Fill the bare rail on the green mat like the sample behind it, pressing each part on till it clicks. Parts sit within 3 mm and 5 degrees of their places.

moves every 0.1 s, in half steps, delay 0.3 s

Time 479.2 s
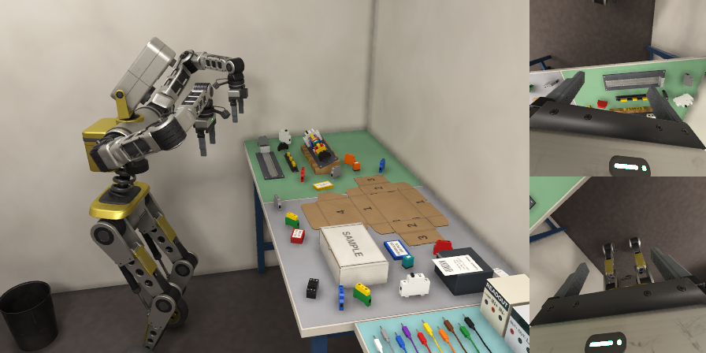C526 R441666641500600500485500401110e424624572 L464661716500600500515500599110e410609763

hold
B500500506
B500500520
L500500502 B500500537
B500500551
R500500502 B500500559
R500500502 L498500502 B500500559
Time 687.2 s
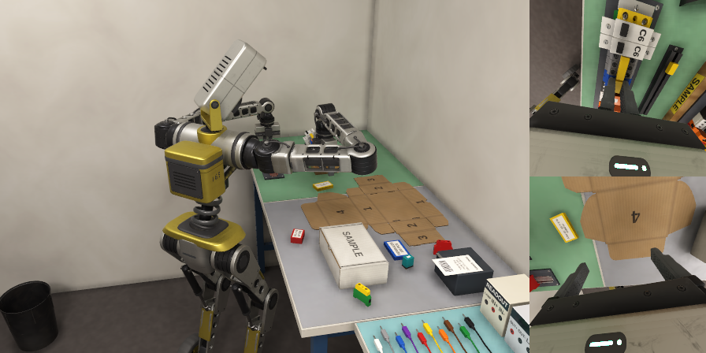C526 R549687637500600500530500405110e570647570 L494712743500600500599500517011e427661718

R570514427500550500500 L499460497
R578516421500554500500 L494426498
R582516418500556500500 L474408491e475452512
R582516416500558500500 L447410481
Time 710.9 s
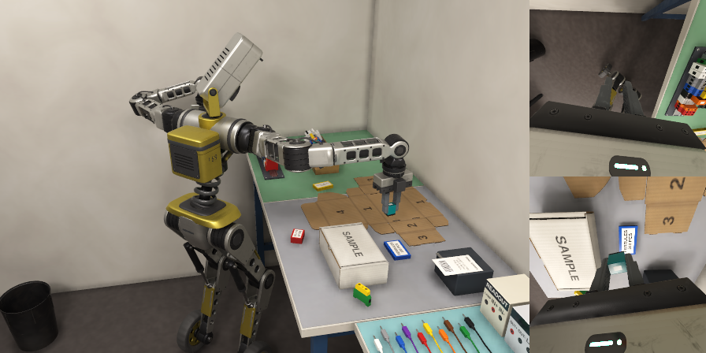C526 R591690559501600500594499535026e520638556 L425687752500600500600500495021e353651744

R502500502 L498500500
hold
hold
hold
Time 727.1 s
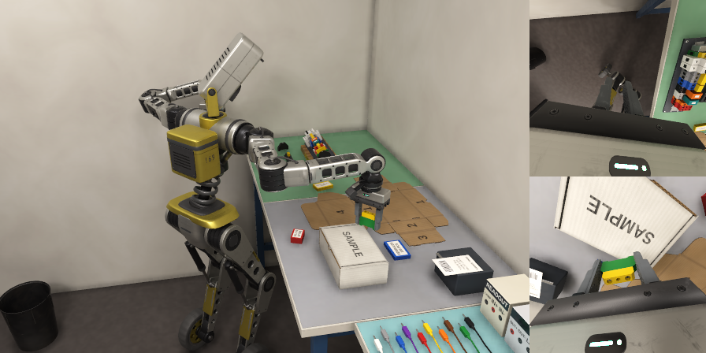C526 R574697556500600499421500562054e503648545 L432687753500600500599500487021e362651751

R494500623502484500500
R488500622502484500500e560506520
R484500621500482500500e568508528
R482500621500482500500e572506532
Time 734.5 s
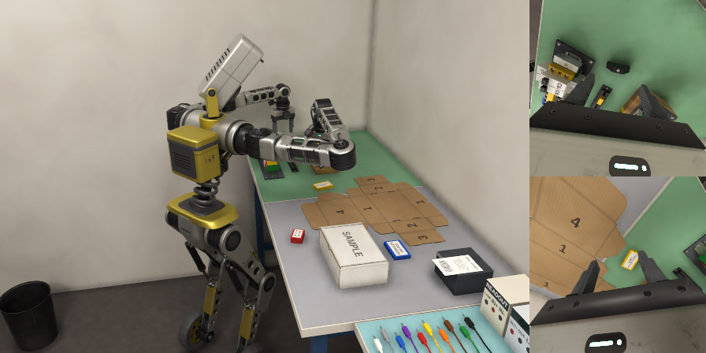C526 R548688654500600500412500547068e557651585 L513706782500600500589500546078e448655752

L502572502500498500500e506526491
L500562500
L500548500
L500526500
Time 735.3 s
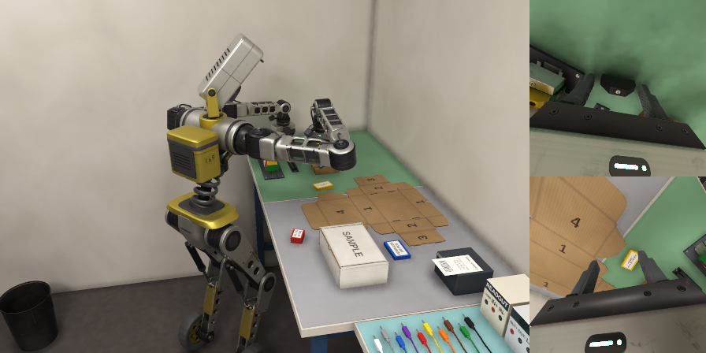C526 R547688654500600500412500547068e557651585 L513726782500600500588500547078e450664749

L500500500500500500460
L500500500500500500490
L500500500500500500490
L500500500500500500490
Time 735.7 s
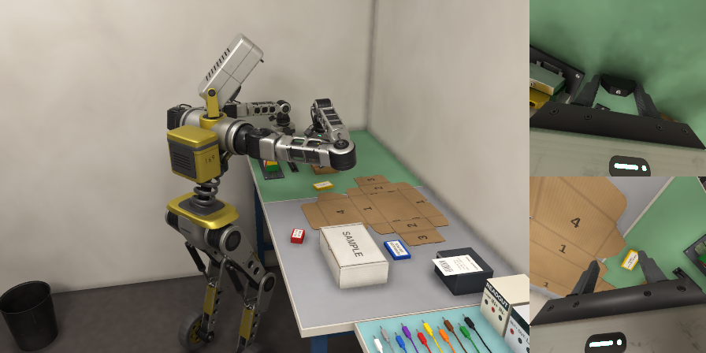C526 R547688654500600500412500547068e557651585 L513726782500600500588500547055e449664750

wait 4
L500462500
L501422496
L495400479
L491402458
L485418431500506500500
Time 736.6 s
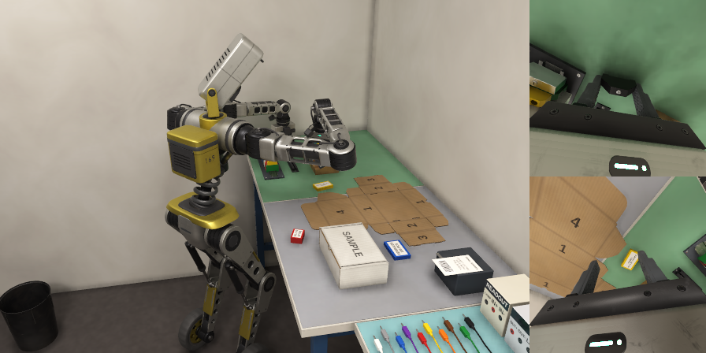C526 R548688654500600500412500547068e557651585 L513723782500600500588500547055e449663750

L479444405498512500500e459480526
L476470391498516502500e465492518
L475490384498518502500e480502511
L475500382498518502500e487508506
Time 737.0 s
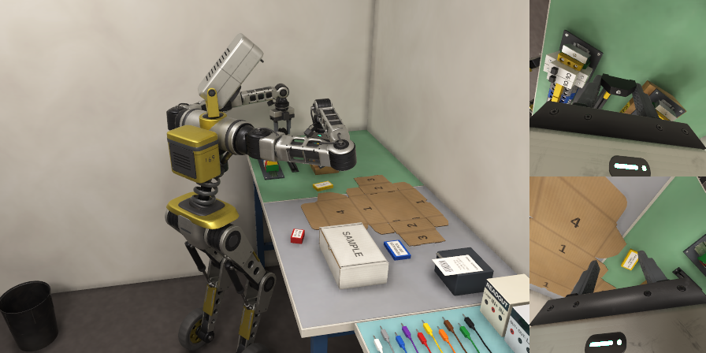C526 R547688654500600500412500547068e557650585 L511701770501600501590499544055e439654757

L475502382498516502500e500506500
L475502380498518502500
L477506381498522500500
L476514385500518500500
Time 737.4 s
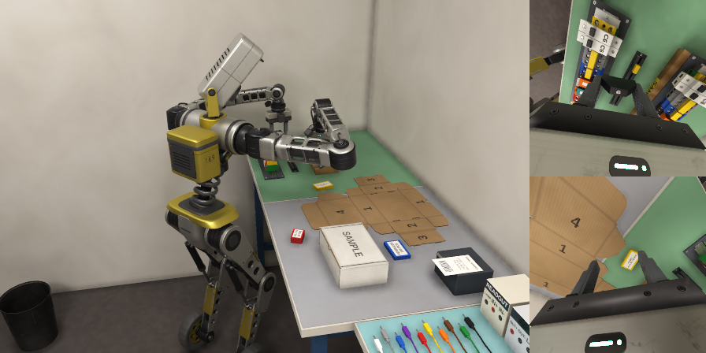C526 R548688654500600500412500547068e557650585 L507699748500600501594500534055e436654758

L477526391500512502500
L483540420
L491546454
L495532481498500500500
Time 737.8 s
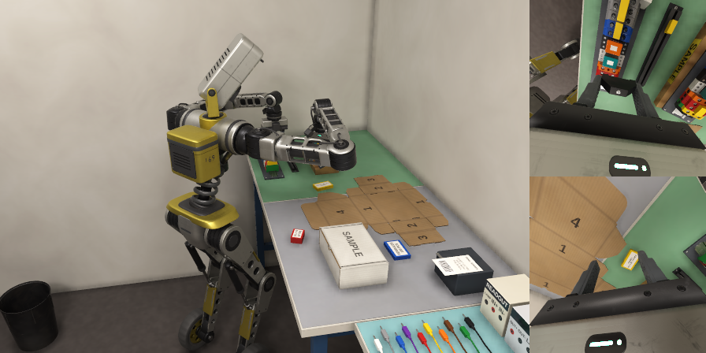C526 R547688654500600500412500547068e557650585 L501701719500600501598500519055e442658755

hold
L500502500
hold
L502502500
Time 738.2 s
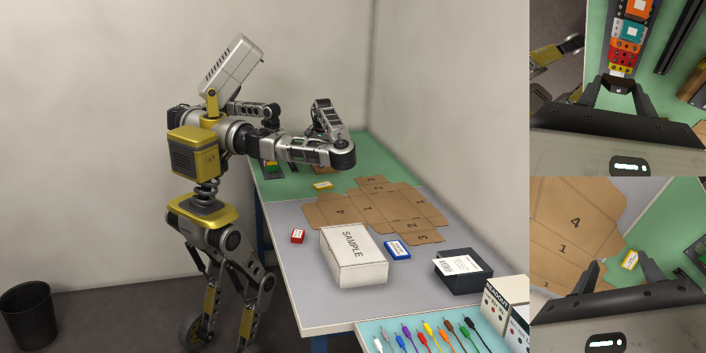C526 R547688654500600500412500547068e557650585 L500708710500600500598500518055e443662754

L502514500502500500500
L502530500504500501500
L502542500
L500550502
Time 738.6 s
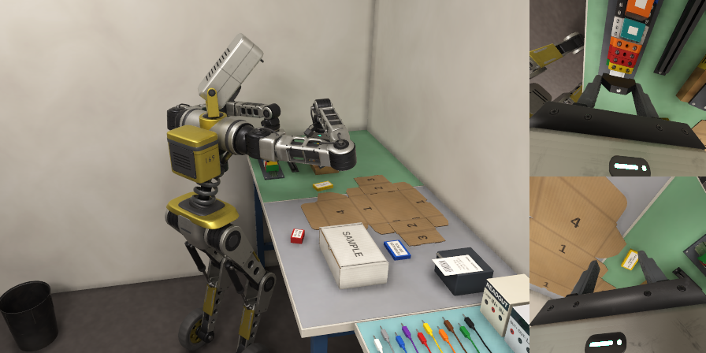C526 R547688654500600500412500547068e557650585 L500709710500600500598500518055e443662754

L500548502
L500544502
L500534502
L500526502
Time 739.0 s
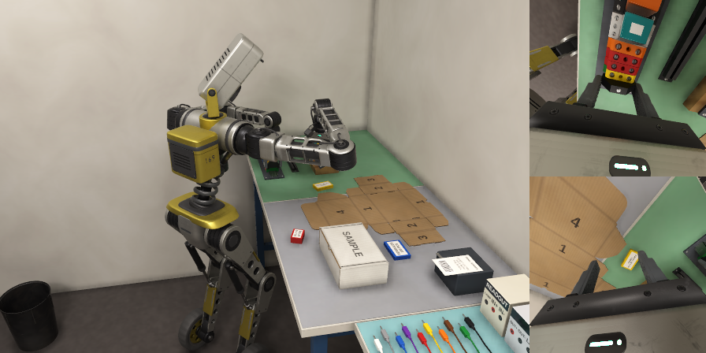C526 R547688654500600500412500547068e557650585 L500720711499600502598500518055e443667753

L500532502
L500540502
hold
L500538502
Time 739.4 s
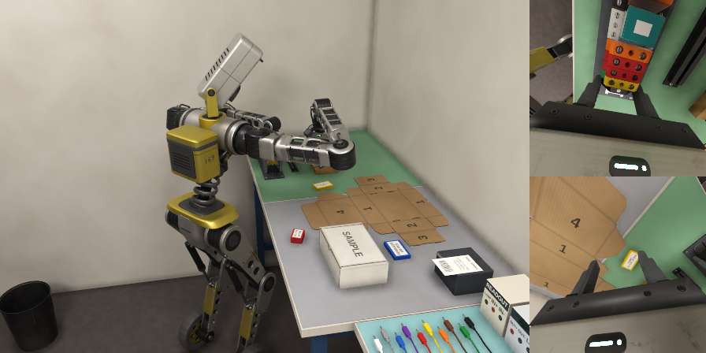C526 R547688654500600500412500547068e557650585 L500723711500600502598500518055e443669753

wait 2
L500518500e500500500
L500500500
L500496500
hold
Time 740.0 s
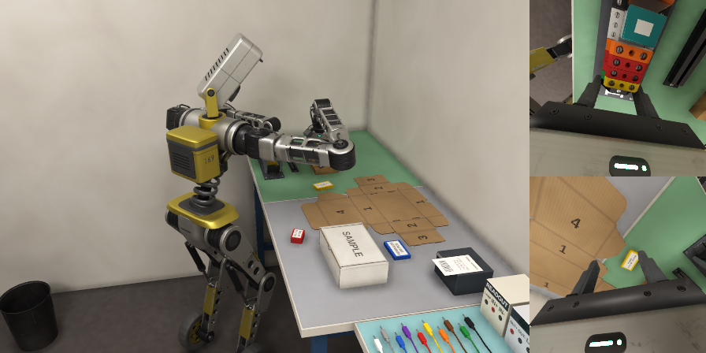C526 R547688654500600500412500547068e557650585 L500723711500600503598500518055e443669753

hold
hold
L500482498
L500464498
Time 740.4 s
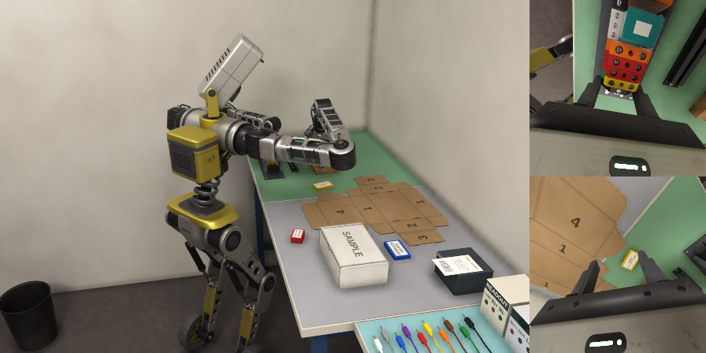C526 R547688654500600500412500547068e557651585 L500723711499600502598500518055e443668753

L502456498
L500454498
L500454498
L500460498
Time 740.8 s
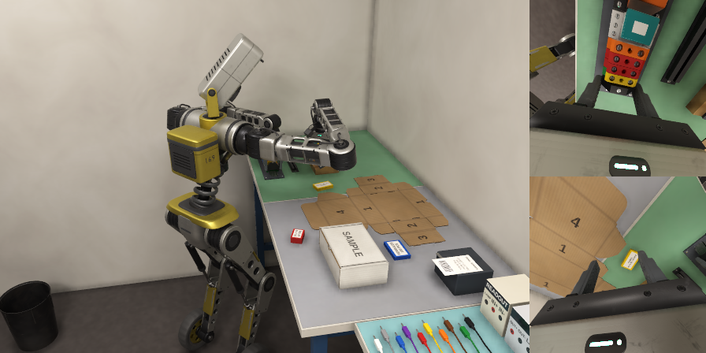C526 R547688654500600500412500547068e557650585 L500719710500600502598500518055e443666753

L500476500
hold
hold
hold
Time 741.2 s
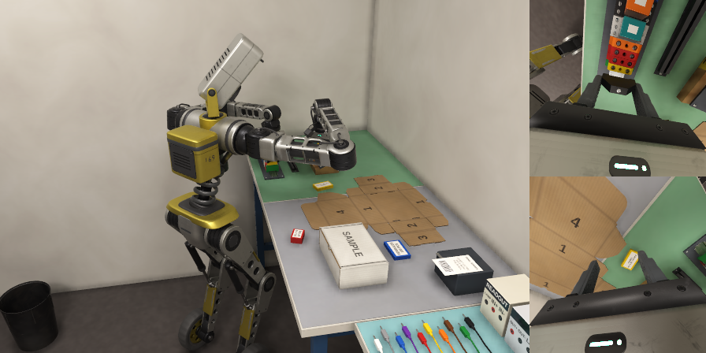C526 R547688654500600500412500547068e557650585 L500708710500600502598500518055e444661754

L500522502500502500500
L500542502
L499552504
L499552504
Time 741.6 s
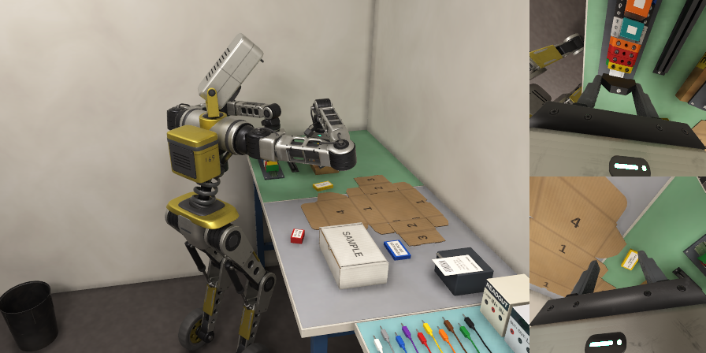C526 R547688654500600500412500547068e557650585 L500710710499600502599500517055e444662754

L499544504
L500536502
L500528500
L500524500
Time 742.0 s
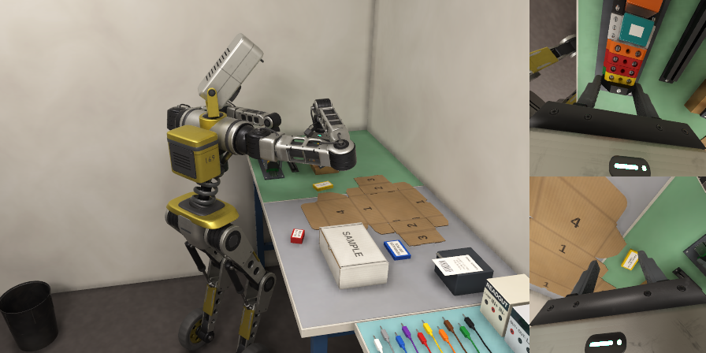C526 R547688654500600500412500547068e557650585 L500720711499600502599500517055e443666753

L500530500
L500538500
L500538498
hold
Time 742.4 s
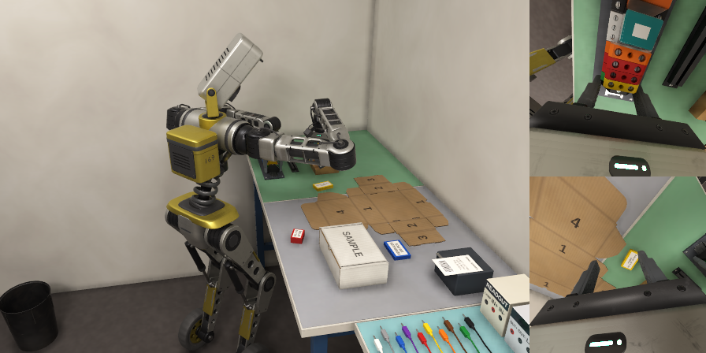C526 R547688654500600500412500547068e557650585 L500723711500600503599500517055e442668753

hold
hold
L500518500
L500502500
L500498500498500500500
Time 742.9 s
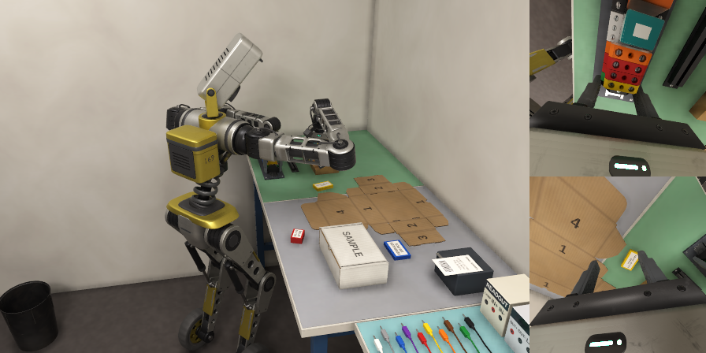C526 R547688654500600500412500547068e557650585 L500723711500600503599500517055e442669753

L500496500
hold
hold
L500496500498500500514
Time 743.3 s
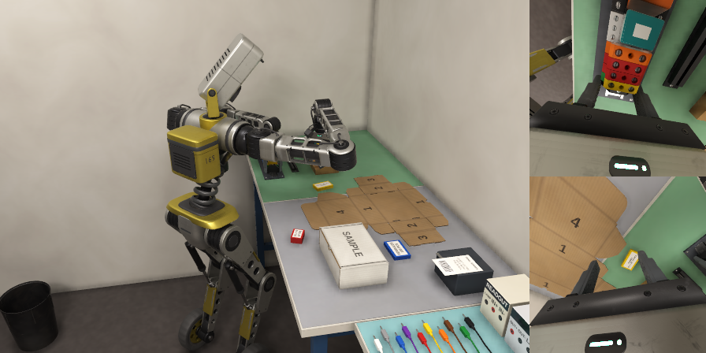C526 R548688654500600500412500547068e557651585 L500723711500600503599500517055e442669753

hold
hold
hold
L500496500
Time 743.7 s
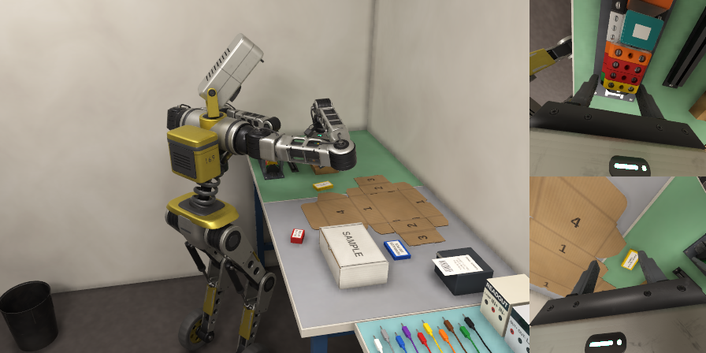C526 R547688654500600500412500547068e557650585 L500723711500600502599500517069e442668753

L500462498
L500424498e507454505
L500396500
L502384502500500502460
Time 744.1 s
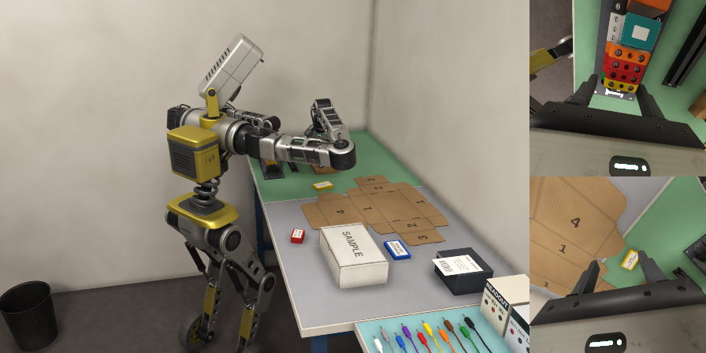C526 R547688654500600500412500547068e557650585 L500721711500600502599500517069e442668753

Re500498500 L506382513498500502500e502416500
L512388528e494402501
L525406555e488420500
L537430581e490450498
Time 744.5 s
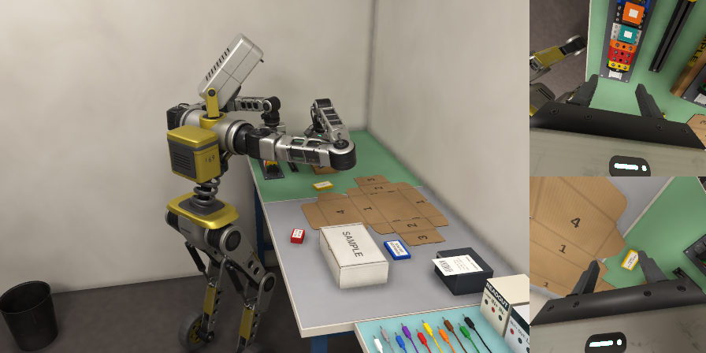C526 R548688654500600500412500547068e557650585 L500694712500600501599500517036e444651754

L546460601498500500500e494478499
L549486607
L550502612
L549516607
